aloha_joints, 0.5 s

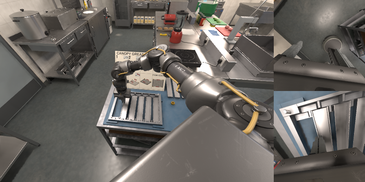R joints 81 25 -109 77 -66 -4 3, 571 -244 42, 2 -1 -100, -66 -75 0, 1. L joints -28 125 23 116 -68 23 136, 418 475 325, 0 0 -100, 0 -100 0, 110. Torso joints 904. Base. Head -35 48. Camera 115 -45 698, 55 -38 -74, -57 -82 0
[-0.490, 2.175, 0.407, 2.022, -1.182, 0.399, 2.366, 1.00, 1.418, 0.437, -1.911, 1.335, -1.148, -0.064, 0.059, 0.01, 0.904, 0.000, 0.000, 0.000, -0.611, 0.837]

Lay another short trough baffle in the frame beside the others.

[-0.490, 2.176, 0.407, 2.022, -1.182, 0.399, 2.367, 1.00, 1.398, 0.427, -1.914, 1.292, -1.132, -0.045, 0.029, 0.00, 0.904, 0.000, 0.000, 0.000, -0.611, 0.837]
